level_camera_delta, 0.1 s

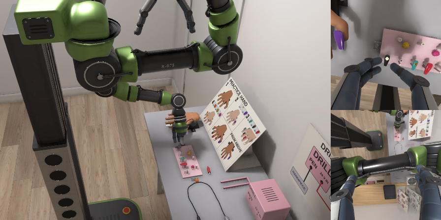R 12 393 806, 0 100 0, 98 0 22, 126, tips 0 -75 146, 12 74 147, -12 74 147. L 105 1175 1128, -2 100 5, 31 5 -95, 18, tips 0 18 145, 12 -17 146, -12 -17 147. Base. Camera 2021, 2 65 76, 100 -3 0

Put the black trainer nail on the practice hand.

R500500500 L501512499500504500501t500500500i500500501m500501500 B500500500
